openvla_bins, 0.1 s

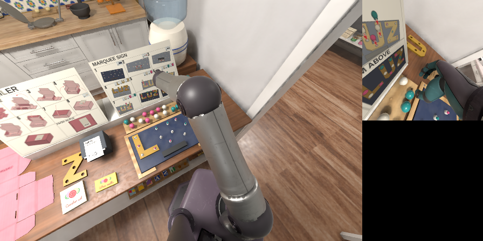R -1 -138 814, 0 52 85, 85 -45 27, 39, tips 15 20 124, 24 73 125, 6 73 125, -10 40 66, -21 39 60. Base. Camera 718, 0 -51 -86

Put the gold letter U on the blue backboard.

141 112 137 128 127 127 101 128 128 128 128 128 128 128 128 128 128 128 128 128 128 128 128 128 128
